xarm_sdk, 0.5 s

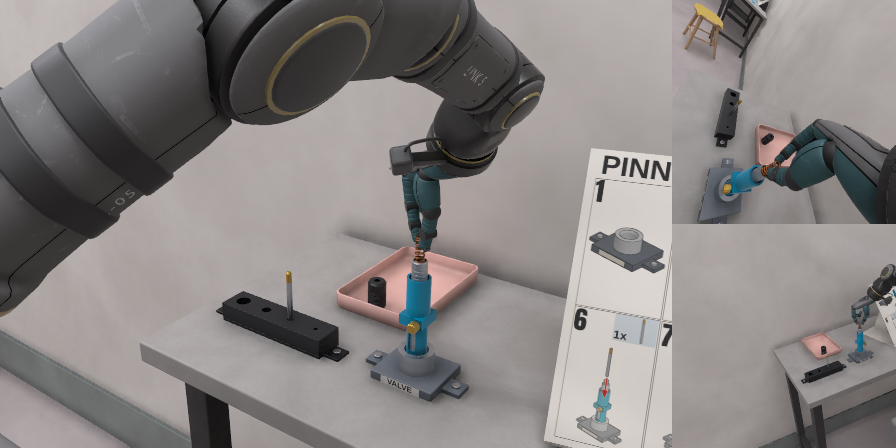R 589 -15 976, 2 3 -100, 62 78 4, 2, tips 13 28 105, 13 48 106, 5 36 60. Base. Camera -23 -360 1284, 74 55 -39, 59 -80 -1
arm.set_servo_cartesian([589.1, -15.0, 975.6, 177.9, -0.1, 141.8])
arm.set_gripper_position(17)
arm.move_thumb(12.8, 28.2, 104.6)
arm.move_index(13.2, 48.4, 105.8)
arm.move_middle(5.3, 36.5, 60.1)
base.move(0.0, 0.0, 0.0)

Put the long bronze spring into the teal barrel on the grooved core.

arm.set_servo_cartesian([589.2, -14.8, 959.2, 177.9, 0.0, 141.7])
arm.set_gripper_position(0)
arm.move_thumb(12.8, 29.9, 104.4)
arm.move_index(13.2, 46.9, 105.3)
arm.move_middle(5.3, 36.5, 60.0)
base.move(-0.1, 0.0, 0.0)
